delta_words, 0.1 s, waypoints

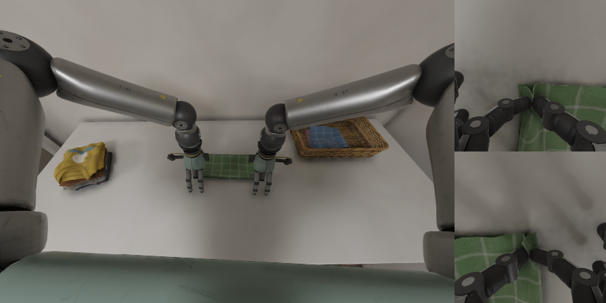R 134 586 332, -1 100 1, -4 1 -100, 0, tips 0 -10 143, 23 78 145, 0 6 144, -23 78 145. L -120 586 343, 0 100 2, 5 -2 100, 0, tips 0 11 144, 23 -78 145, 0 -6 144, -23 -77 145. Base. Camera 613, 0 79 61, 100 0 0

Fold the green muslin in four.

R down 6 away 4 tipaway 1t500507497i500500500m500489495r500501500 L down 6 away 4 tipaway 1 open 1t500492496i500500500m500511495r500500500 B500500500
